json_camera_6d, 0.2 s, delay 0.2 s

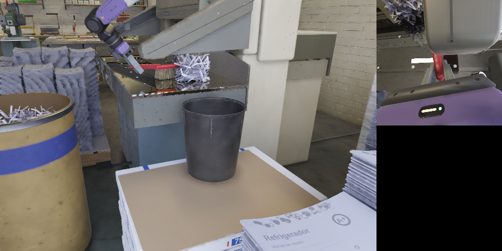R -220 -247 1223, 51 62 60, 54 31 -78, 22. Camera 1158, 0 -93 -36
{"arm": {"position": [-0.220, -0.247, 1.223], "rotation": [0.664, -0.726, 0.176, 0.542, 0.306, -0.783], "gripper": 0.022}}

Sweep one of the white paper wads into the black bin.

{"arm": {"position": [-0.173, -0.225, 1.163], "rotation": [0.705, -0.703, 0.096, 0.440, 0.327, -0.836], "gripper": 0.000}}
